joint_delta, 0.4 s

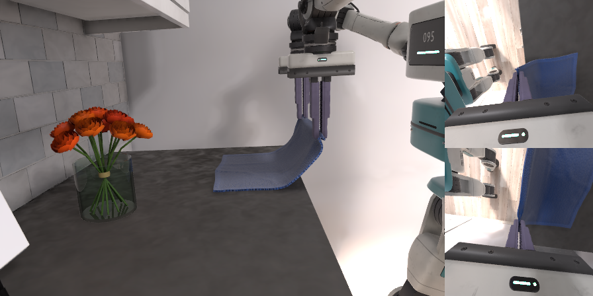R joints 126 48 -116 117 -68 82 -28, 389 -203 124, 0 0 -100, 100 0 0, 5. L joints 114 26 -101 108 111 -84 -11, 390 70 124, 0 0 -100, 100 0 0, 5. Torso joints 380. Camera 530 831 276, 9 -97 -23, -100 -8 -6

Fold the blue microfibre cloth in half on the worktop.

R473424506303524533385495 L482444511304502446372496
